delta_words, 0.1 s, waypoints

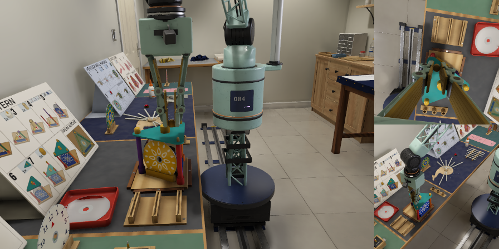R -51 219 667, -2 100 0, -100 -2 0, 17. Camera 429, -2 34 94, 100 4 0

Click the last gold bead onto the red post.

R right 14 down 21 near 1 tipright 1 close 17
